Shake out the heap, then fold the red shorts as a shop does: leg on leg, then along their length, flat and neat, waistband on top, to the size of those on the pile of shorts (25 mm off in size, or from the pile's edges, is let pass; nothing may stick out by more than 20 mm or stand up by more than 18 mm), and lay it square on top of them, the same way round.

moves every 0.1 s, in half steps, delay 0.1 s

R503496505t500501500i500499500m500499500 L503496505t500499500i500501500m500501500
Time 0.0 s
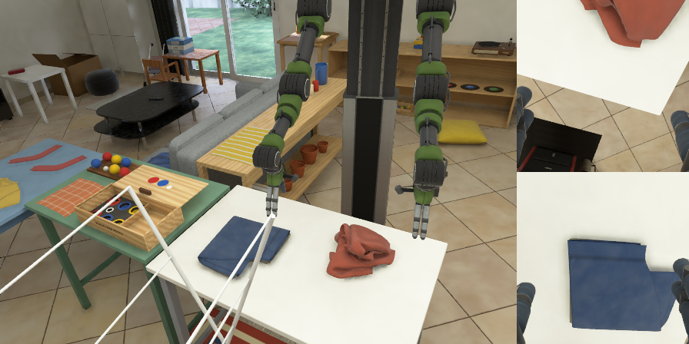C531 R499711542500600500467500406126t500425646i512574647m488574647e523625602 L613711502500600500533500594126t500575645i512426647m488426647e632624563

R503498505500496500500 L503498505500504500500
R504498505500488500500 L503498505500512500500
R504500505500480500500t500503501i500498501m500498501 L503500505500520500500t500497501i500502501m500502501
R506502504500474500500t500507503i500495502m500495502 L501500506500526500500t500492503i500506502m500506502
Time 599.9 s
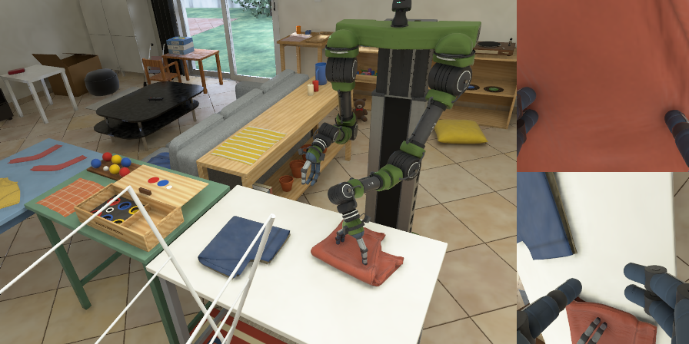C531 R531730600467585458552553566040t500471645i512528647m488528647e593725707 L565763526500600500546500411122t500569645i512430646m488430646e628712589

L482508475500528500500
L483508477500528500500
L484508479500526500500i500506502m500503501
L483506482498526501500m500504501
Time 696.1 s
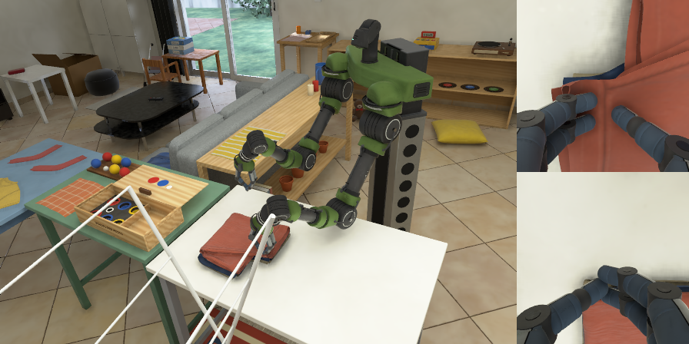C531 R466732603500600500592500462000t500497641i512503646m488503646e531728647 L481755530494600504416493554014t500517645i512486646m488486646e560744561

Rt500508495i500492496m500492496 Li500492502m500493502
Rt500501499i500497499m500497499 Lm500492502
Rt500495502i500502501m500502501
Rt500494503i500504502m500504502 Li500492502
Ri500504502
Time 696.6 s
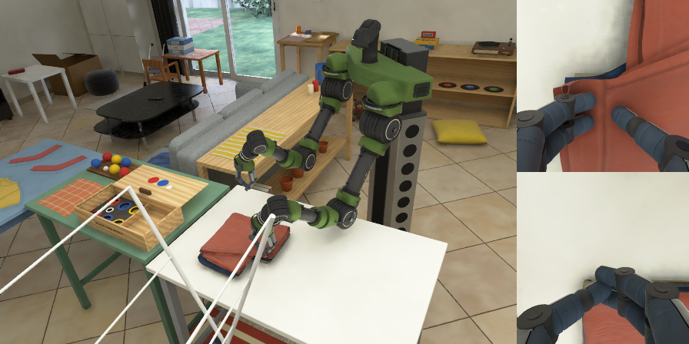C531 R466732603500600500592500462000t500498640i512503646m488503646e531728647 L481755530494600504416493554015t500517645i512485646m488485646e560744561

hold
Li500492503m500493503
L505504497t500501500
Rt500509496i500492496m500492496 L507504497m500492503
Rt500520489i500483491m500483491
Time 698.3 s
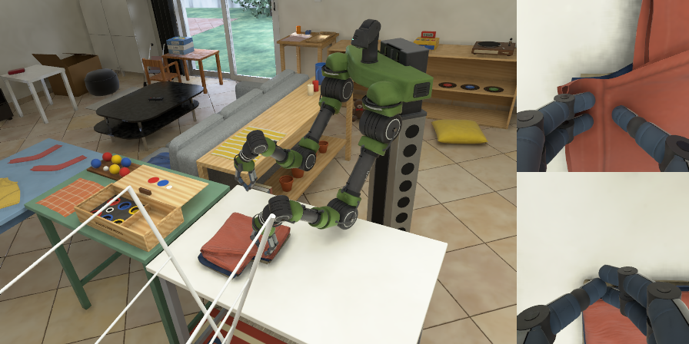C531 R466732603500600500592500462000t500494642i512505647m488505647e531728647 L482755529494600504416493554016t500517645i512484647m488484647e561745561

Rt500520489i500483491m500483491
Rt500524485i500480488m500480488
Rt500516490i500485492m500485492 Lm500492501
Rt500508495i500491495m500491495 L503494501
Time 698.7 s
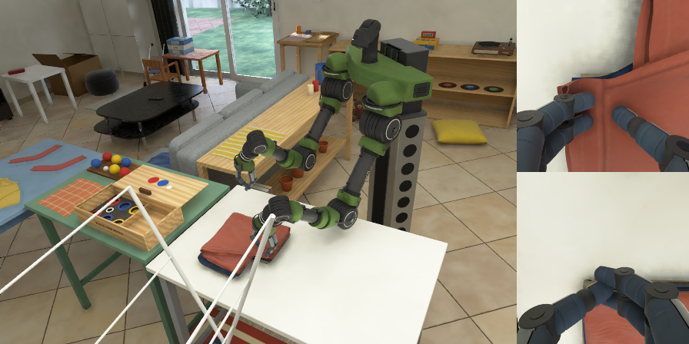C531 R466732603500600500592500462000t500501639i512501645m488501645e531728647 L482755529494600504416493554016t500517645i512484647m488484647e561745561

Rt500502499i500497499m500497499 L504484500
Rt500497502i500502501m500502501 L504470500m500494502
Rt500494503i500504502m500504502 L504456500i500496501m500496501
L503446501t500495498i500507497m500505498
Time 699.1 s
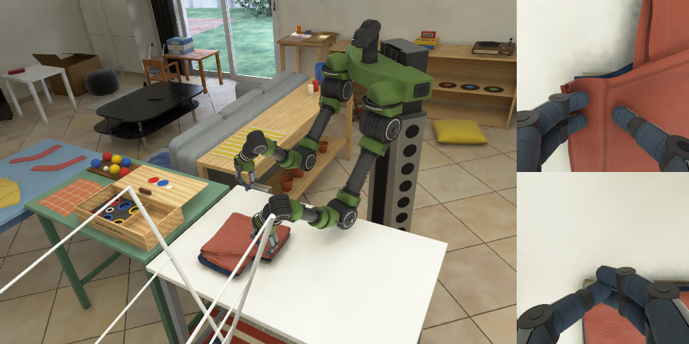C531 R466732603500600500592500462000t500499641i512503646m488503646e531728647 L483753528494600504416493554023t500517645i512478648m488478648e560744560

L501446502t500490496i500513495m500512496
L499452503t500486494i500516494m500515495
L495462503499498498500
L486468502t500508504i500495503m500496502
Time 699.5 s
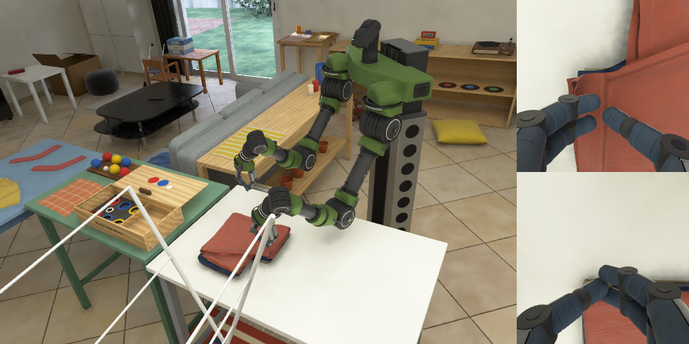C531 R466732603500600500592500462000t500496642i512505647m488505647e531728647 L483745528494600504416493554000t500506641i512491643m488489644e558742558

Rt500501499i500498499m500498499 L473474504498500496500t500505504i500496503m500497502
Rt500512493i500489494m500489494 L462478504498500496500t500507504i500495503m500495503
Rt500522486i500481489m500481489 L448480507t500499500i500501500m500501500
Rt500519489i500484491m500484491 L437480507496500497500t500491496i500508497m500508497
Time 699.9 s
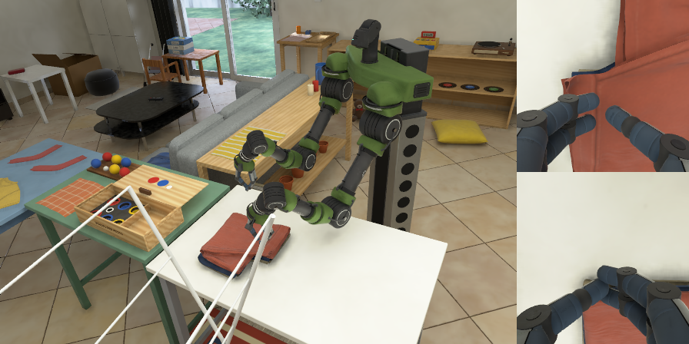C531 R466732603500600500592500462000t500500640i512502645m488502645e531728647 L478741529496600503416495554007t500512644i512488646m488486646e552737556

Rt500510495i500491496m500491496 L424482507t500498501i500504501m500504501
Rt500503499i500496499m500496499 L415484507496500497500t500500502
Rt500497502i500501501m500501501 L407486508t500501503i500501502m500501502
Rt500494503i500503502m500503502 L400488509496500497500t500497501i500504500m500504500
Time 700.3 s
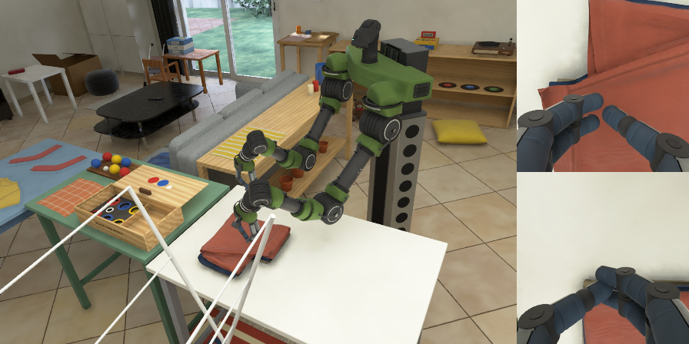C531 R466732603500600500592500462000t500500640i512502646m488502645e531728647 L467739529498600502416497554001t500509645i512492647m488490647e546733556

Ri500503501m500503501 L397490511m500505500
L399492510t500490495i500509496m500509496
Rt500496501 L401494511497500499500t500480488i500517492m500517492
L409494507t500475484i500521489m500520489
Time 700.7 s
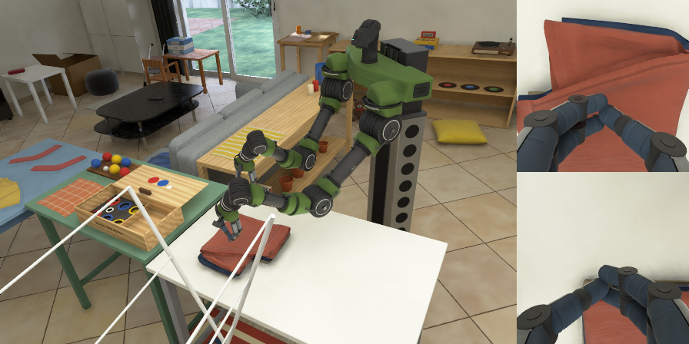C531 R466732603500600500592500462000t500495642i512505647m488505647e531728647 L449738530500600501416499554000t500503643i512497645m488497645e534720556

Rt500501499i500498499m500498499 L417496508t500483490i500515493m500514493
Rt500513494i500489495m500489495 L435496506t500490495i500509496m500508496
Rt500523486i500481489m500481489 Lt500497499i500503499m500503499
Rt500522486i500481489m500481489 L480496505t500503501i500499500m500498501
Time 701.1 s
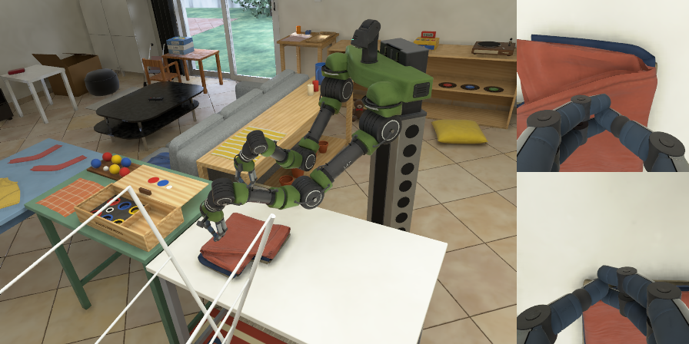C531 R466732603500600500592500462000t500500640i512502645m488502645e531728647 L438738531500600500416500554000t500502643i512498646m488497645e527710556

Rt500513492i500488493m500488493 L495496503500498500500i500499500
Rt500506497i500493497m500493497 Lm500499500
Rt500500501i500498500m500498500
Rt500494503i500503502m500503502
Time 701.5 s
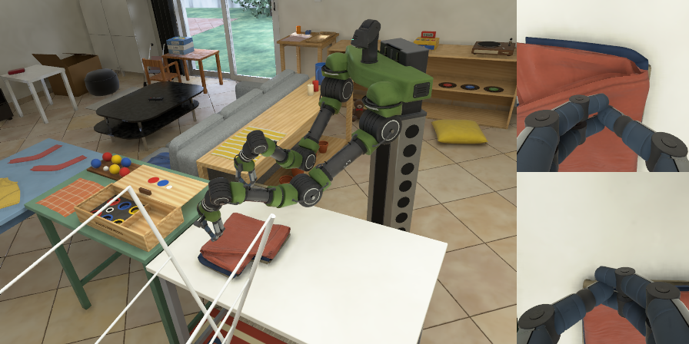C531 R466732603500600500592500462000t500500640i512502645m488502645e531728647 L437738531500600500415500553000t500504644i512497646m488496646e526709556

Rt500494503i500503502m500503502 L501500506
Rt500495502 L495502513
L490506520
L485508529
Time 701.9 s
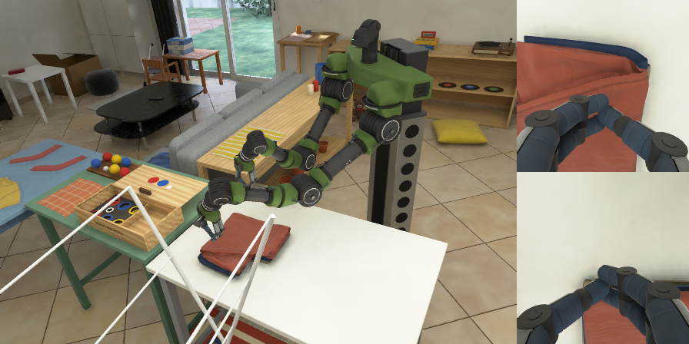C531 R466732603500600500592500462000t500496642i512504647m488504647e531728647 L436738532501600500415500553000t500504644i512497646m488496646e526709556

Ri500501500m500501500 L480512533498502501500
L480518538t500501500
Rt500507497i500494497m500494497 L480524538
Rt500518490i500485492m500485492 L482528537i500499500
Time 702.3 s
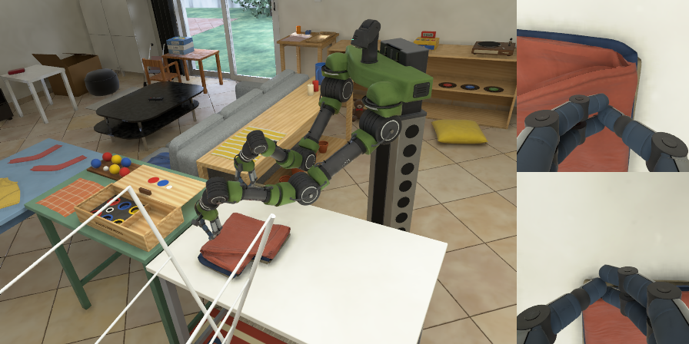C531 R466732603500600500592500462000t500496642i512505647m488505647e531728647 L433741538500600500416500554000t500505644i512497646m488496646e525709559

Rt500523485i500480488m500480488 L485532534
Rt500515491i500487492m500487492 L488536532
Rt500506497i500493497m500493497 L492538526
Rt500500501i500499500m500499500 L497542521
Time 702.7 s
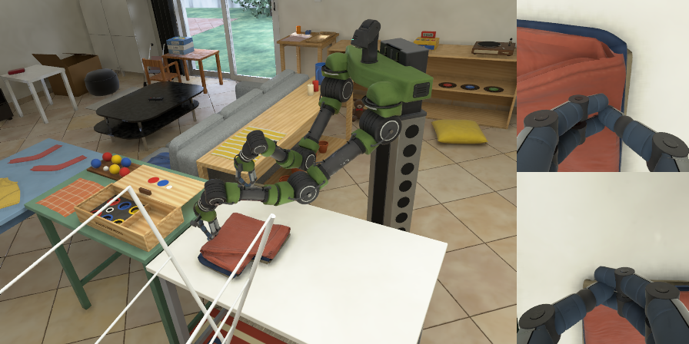C531 R466732603500600500592500462000t500501640i512502645m488502645e531728647 L430747542500600500416501554000t500505644i512496646m488496646e524710562

Rt500494503i500503502m500503502 L498542514
Rt500494502i500503501m500503501 L501542511m500501500
Ri500502501 L501538506
Rm500502501 L503534505t500498499i500502499m500502499
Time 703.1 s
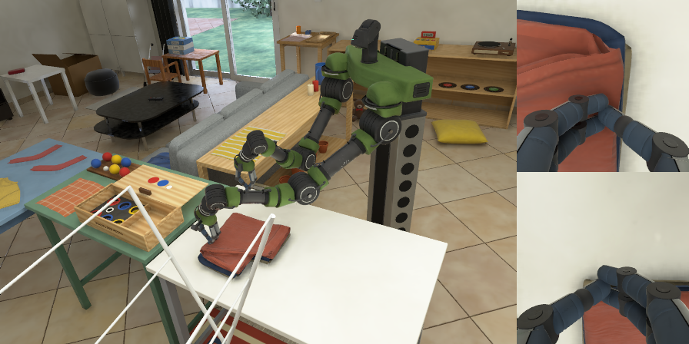C531 R466732603500600500592500462000t500498641i512504646m488504646e531728647 L430753544500600500416500554000t500505644i512496646m488496646e525712563

Rt500496502 L502526504t500487493i500511495m500510495
Lt500477486i500518490m500518490
Lt500476484i500520489m500519489
Rt500507497i500494497m500493497 Lm500518490
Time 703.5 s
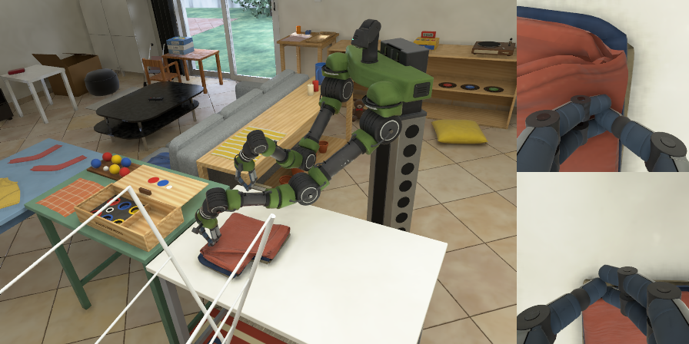C531 R467732603500600500592500462000t500494643i512505647m488505647e531728647 L430756544500600500416500554000t500500641i512499644m488499644e525713563

Rt500518490i500485492m500484492 Lt500479487
Rt500523485i500481488m500480488
Rt500515491i500487493m500487492 L502498504
Rt500506497i500493497m500493497 L502478504
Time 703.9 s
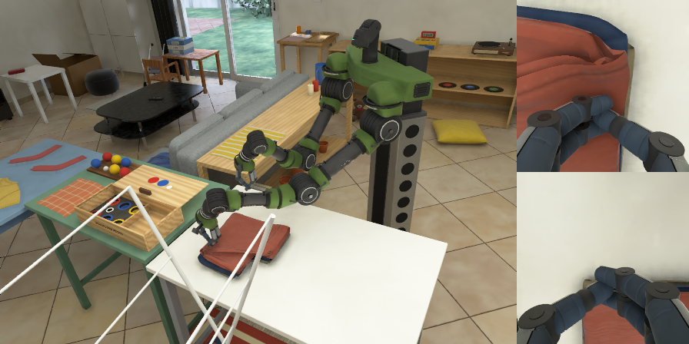C531 R467732603500600500592500462000t500501639i512501644m488501645e531728647 L430756544500600500416500554000t500499641i512500644m488500643e525713563

Rt500500501i500499500m500499500 L501460502
Rt500494503i500503502m500503502 L500450500
Rt500494502i500504501m500503501 L497448495
Ri500503501m500503501 L495458485
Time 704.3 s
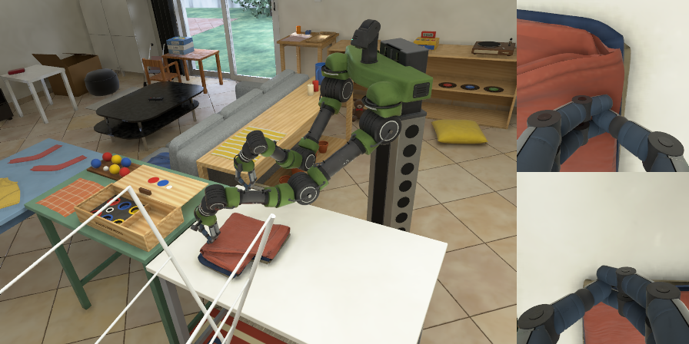C531 R466732603500600500592500462000t500498641i512504646m488503646e531728647 L429750544500600500416500554000t500499641i512500644m488499644e524711563

L489470476
L485482467
Rt500501500i500498499m500499499 L482492462
Rt500512494i500489494m500489494 L482500462
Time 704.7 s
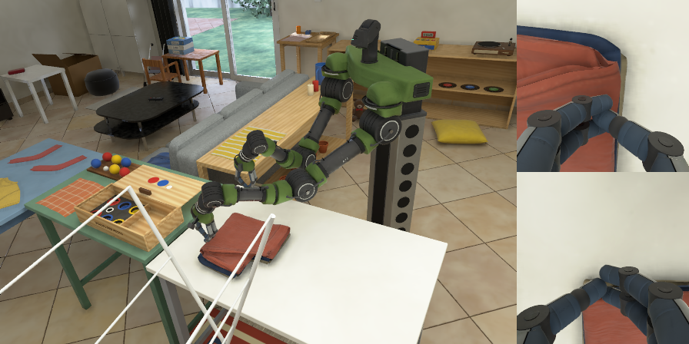C531 R466732603500600500592500462000t500495642i512505647m488505647e531728647 L427747539500600500416500554000t500499641i512500644m488499644e522705560

Rt500522487i500481489m500481489 L485508467t500481487i500517490m500516491
Rt500519489i500483491m500483491 L490518478t500487492i500512494m500511495
Rt500510494i500490495m500490495 L495526489t500493495i500507496m500506497
Rt500503499i500495499m500496499 L498536496t500498499i500502499m500502499
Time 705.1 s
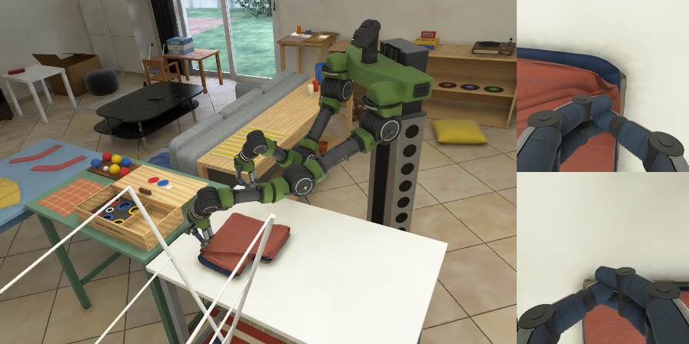C531 R466732603500600500592500462000t500501639i512502644m488501644e531728647 L425749535500600500416500554000t500500642i512500644m488499644e520699558

Rt500497502i500500501m500501501 L502538499t500504501i500497501m500497501
Rt500494503i500503502m500503502 L503534501t500502501i500500501m500499501
Rm500503501 L504524503t500490495i500509496m500508496
Lt500480487i500517490m500516491
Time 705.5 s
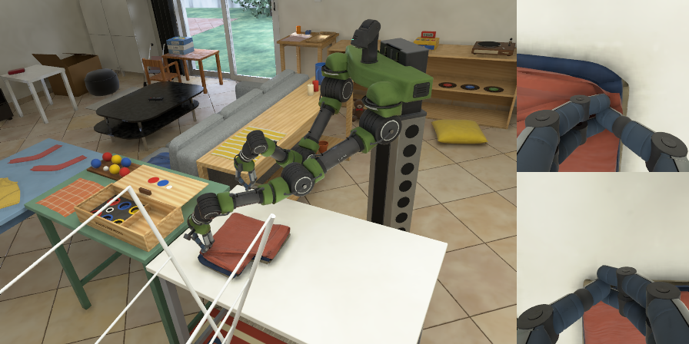C531 R466732603500600500592500462000t500498641i512504646m488504646e531728647 L424755534500600500416500554000t500502642i512498645m488497645e520697557

Lt500478485i500519488m500518489
Li500518489
Lt500481488m500517491
Rt500501500i500498499m500497499 Lt500481488
Rt500512493i500490494m500488494
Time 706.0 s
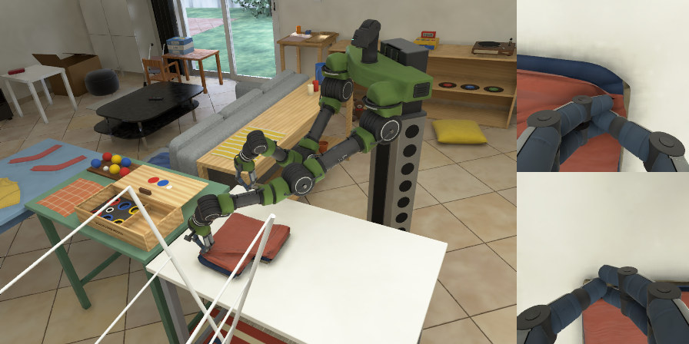C531 R466732603500600500592500462000t500495642i512505647m488506647e531728647 L424756534500600500416500554000t500499641i512500644m488499643e520697557

Rt500521486i500482489m500480489 L504502503
Rt500519488i500484491m500483491 L504506503
Rt500510495i500491496m500490495 L504510503
Rt500503499i500496499m500496498 L504514503
